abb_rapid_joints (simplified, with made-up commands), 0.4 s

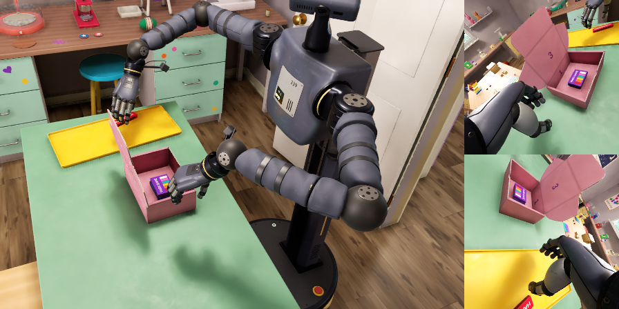R joints 84 73 -94 100 102 -47 -43, 532 -342 962, 13 -11 -98, 51 86 -3, 68, tips 15 6 124, 21 89 126, 4 89 125, -13 89 121, -27 90 109. L joints 90 61 -92 120 77 -53 34, 489 158 1024, -7 -12 -99, -85 53 0, 37, tips 15 -21 124, 21 -73 125, 4 -73 125, -13 -73 122, -28 -75 109. Torso joints 723. Base. Camera 780 917 1853, -36 -67 -64, -91 42 7
T_ROB_R: MoveAbsJ [84.0,73.5,-93.8,99.6,102.4,-46.9,-43.5], v10, fine, tool0;
T_ROB_R: g_MoveTo 68.0;
T_ROB_R: Set_thumb [14.7,5.8,124.4];
T_ROB_R: Set_index [21.1,88.8,125.6];
T_ROB_R: Set_middle [4.1,88.9,125.2];
T_ROB_R: Set_ring [-12.9,89.0,121.4];
T_ROB_R: Set_little [-27.4,90.5,108.8];
T_ROB_L: MoveAbsJ [90.4,61.3,-92.0,120.4,76.6,-52.5,33.8], v10, fine, tool0;
T_ROB_L: g_MoveTo 36.6;
T_ROB_L: Set_thumb [15.3,-21.2,124.4];
T_ROB_L: Set_index [20.9,-72.8,125.2];
T_ROB_L: Set_middle [4.2,-72.8,125.0];
T_ROB_L: Set_ring [-12.6,-73.0,121.6];
T_ROB_L: Set_little [-27.6,-75.1,109.5];
Set_torso [722.7];
Set_base [0.0,0.0,0.0];

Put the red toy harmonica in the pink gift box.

T_ROB_R: MoveAbsJ [80.6,70.7,-90.1,86.5,118.6,-58.5,-74.5], v150, fine, tool0;
T_ROB_R: g_MoveTo 67.8;
T_ROB_R: Set_thumb [14.8,5.5,124.4];
T_ROB_R: Set_index [21.1,88.6,125.7];
T_ROB_R: Set_middle [4.1,88.7,126.0];
T_ROB_R: Set_ring [-13.0,88.8,121.4];
T_ROB_R: Set_little [-27.4,90.1,109.3];
T_ROB_L: MoveAbsJ [90.1,61.3,-92.1,120.4,76.3,-52.3,33.9], v10, fine, tool0;
T_ROB_L: g_MoveTo 36.3;
T_ROB_L: Set_thumb [15.4,-21.0,124.4];
T_ROB_L: Set_index [20.9,-72.2,125.3];
T_ROB_L: Set_middle [4.2,-72.7,125.0];
T_ROB_L: Set_ring [-12.6,-73.0,121.7];
T_ROB_L: Set_little [-27.7,-75.0,109.5];
Set_torso [724.7];
